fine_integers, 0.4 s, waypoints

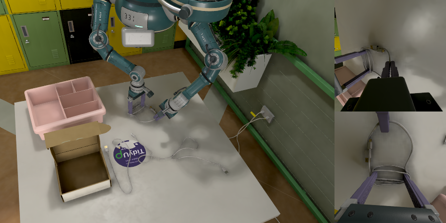R 200 55 763, 0 0 -100, 94 -33 0, 75. L 219 177 773, -11 -49 -87, 23 84 -50, 3. Camera 1058 471 1762, -66 -19 -72, -38 92 10
20039,5493,76297,25570,18177,-22,7497,21918,17691,77311,-3925,-29698,7961,299

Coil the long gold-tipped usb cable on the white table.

20043,5516,76310,25574,18181,-27,7762,21870,18594,77657,-10143,-29724,8412,22
